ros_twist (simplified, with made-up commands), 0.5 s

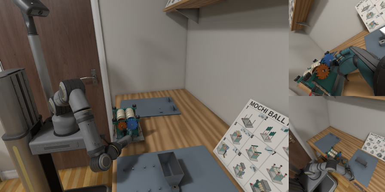R 381 -162 930, -5 100 -6, 100 5 0, 12, tips 12 28 104, 20 53 105, 3 50 104. Base. Camera 405 -881 1391, 11 92 -37, 99 -13 -5

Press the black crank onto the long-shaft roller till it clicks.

twist: {linear: {x: -0.007, y: 0.027, z: -0.004}, angular: {x: 0.05, y: 0.00, z: -0.01}}
gripper: {position: 0.000}
thumb: {thumb_x: 0.000, thumb_y: 0.000, thumb_z: 0.000}
index: {index_x: 0.000, index_y: 0.000, index_z: 0.000}
middle: {middle_x: 0.000, middle_y: 0.000, middle_z: 0.000}
cmd_vel: {linear: {x: 0.000, y: 0.000}, angular: {z: 0.000}}
